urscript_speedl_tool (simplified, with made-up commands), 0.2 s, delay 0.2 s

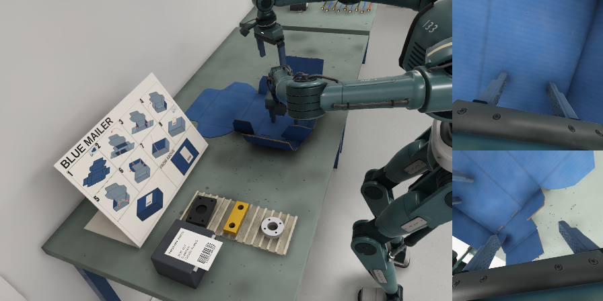R 101 615 1165, 12 99 -1, -55 7 84, 106. L 122 757 967, 8 98 20, 92 0 -40, 70. Base. Camera 773, -7 67 74, 99 11 0

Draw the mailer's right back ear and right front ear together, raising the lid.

right: speedl(in_tool([0.017, 0.038, 0.087, 0.18, -0.01, -0.71]), a=5)
right: rq_move(10)
left: speedl(in_tool([0.000, 0.000, 0.000, 0.00, 0.00, 0.00]), a=5)
left: rq_move(92)
set_base([0.000, 0.000, 0.00])
